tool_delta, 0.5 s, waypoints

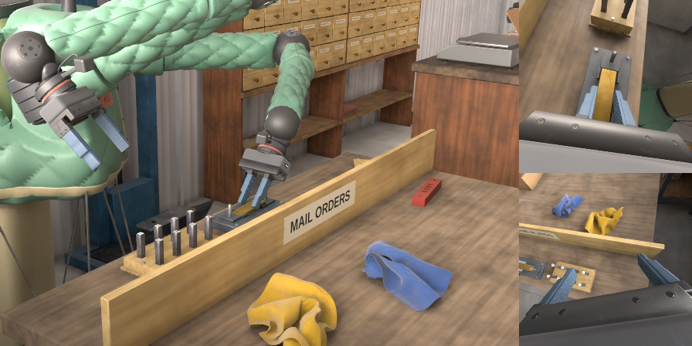R -253 370 1186, 65 74 -17, -21 -3 -98, 110. L -12 612 1591, -36 78 -51, -82 0 58, 29. Base. Camera 653, 1 32 95, 100 -2 0

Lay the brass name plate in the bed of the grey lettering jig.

R500500500 L496500504500510501471
